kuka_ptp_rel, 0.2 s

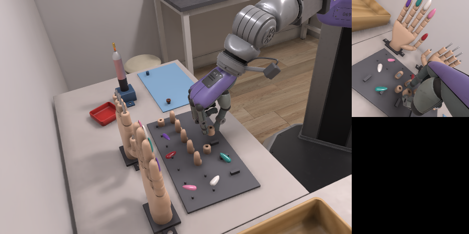R joints 18 83 62 -14 -48 24, 662 -216 865, 0 0 -100, 81 -58 0, 0, tips 15 35 121, 16 62 122, 7 33 79, -8 30 72, -16 31 63. Torso joints 630. Base. Camera 1126 35 1312, -64 -47 -61, -52 85 -11

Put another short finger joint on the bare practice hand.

PTP_REL {A1 2.37, A2 3.67, A3 21.9, A4 2.38, A5 -3.08, A6 -4.01}
SET_thumb({thumb_x 0.3, thumb_y 1.1, thumb_z -0.2})
SET_middle({middle_x 0.0, middle_y -0.8, middle_z -2.5})
SET_ring({ring_x 0.1, ring_y -0.6, ring_z -2.0})
SET_little({little_x 0.1, little_y -0.5, little_z -1.8})
